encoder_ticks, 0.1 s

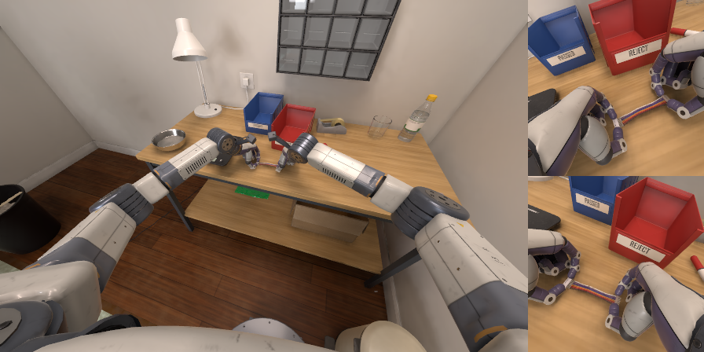R joints 69 16 -76 76 44 -61 78, 677 33 746, -1 38 -92, 99 -12 -6, 7, tips 17 31 107, 18 61 108, 6 45 63, -10 43 56, -22 42 51. L joints 57 32 -55 77 60 -55 32, 688 124 737, -6 -37 -93, -99 16 0, 7, tips 18 -31 107, 18 -61 108, 6 -45 63, -10 -42 56, -22 -42 52. Torso joints 534. Head 8 46. Camera 129 12 1247, 69 10 -71, 15 -99 0
2833,2230,1184,2908,2547,1357,2932,7,17,31,107,18,61,108,6,45,63,-10,43,56,-22,42,51,2691,2411,1424,2921,2734,1423,2414,7,18,-31,107,18,-61,108,6,-45,63,-10,-42,56,-22,-42,52,534,2144,2567

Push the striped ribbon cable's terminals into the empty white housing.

2833,2230,1185,2903,2549,1360,2928,0,18,37,103,19,53,105,6,45,63,-10,43,56,-22,42,51,2690,2410,1424,2919,2734,1424,2414,0,18,-41,102,20,-50,102,6,-45,64,-10,-42,57,-21,-42,52,534,2144,2567
